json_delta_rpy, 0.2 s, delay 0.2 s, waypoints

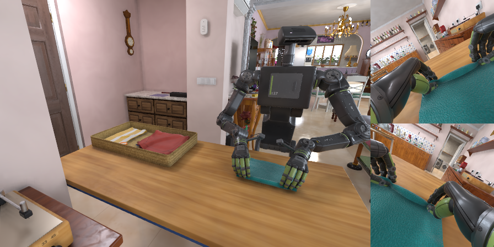R 579 -102 824, 40 28 -87, 90 5 43, 4, tips 15 38 123, 21 55 125, 4 59 124, -13 53 122, -28 55 109. L 584 43 827, 51 -27 -82, -84 5 -54, 3, tips 15 -36 125, 22 -53 126, 4 -54 125, -13 -48 122, -28 -50 110. Base. Camera 1334 -21 1295, -85 -44 -31, -46 89 -1

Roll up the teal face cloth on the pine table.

{"right": {"position": {"x": -5.0, "y": 0.5, "z": 0.2}, "rotation": {"roll": 0.7, "pitch": -9.5, "yaw": 0.0}, "thumb": {"thumb_x": -0.1, "thumb_y": -0.9, "thumb_z": 0.4}, "index": {"index_x": -0.1, "index_y": -1.4, "index_z": -0.4}, "middle": {"middle_x": 0.0, "middle_y": 0.0, "middle_z": 1.0}, "ring": {"ring_x": 0.0, "ring_y": -0.2, "ring_z": 0.0}, "little": {"little_x": -0.1, "little_y": -1.4, "little_z": 0.0}}, "left": {"position": {"x": -7.3, "y": -0.5, "z": -0.4}, "rotation": {"roll": -0.4, "pitch": -5.3, "yaw": 0.0}, "grip": 0.00, "thumb": {"thumb_x": -0.2, "thumb_y": -6.6, "thumb_z": -1.8}, "index": {"index_x": -0.5, "index_y": 4.2, "index_z": -1.4}, "middle": {"middle_x": 0.1, "middle_y": 1.4, "middle_z": -0.6}, "ring": {"ring_x": 0.0, "ring_y": 0.2, "ring_z": 0.0}, "little": {"little_x": 0.1, "little_y": 0.3, "little_z": 0.0}}, "base": {"forward": 0.5, "left": -0.4, "turn_left": 0.0}}
